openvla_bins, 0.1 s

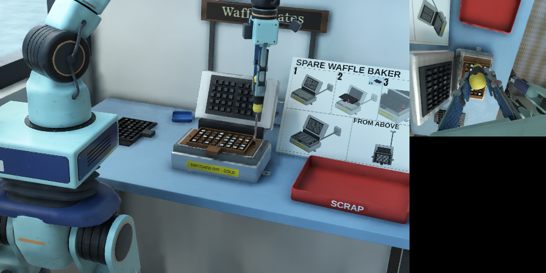R 144 -135 1522, -4 92 39, 10 39 -92, 31. Base. Camera 713, 4 -92 -39

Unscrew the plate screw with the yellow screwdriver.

128 128 128 130 87 111 39 128 128 128
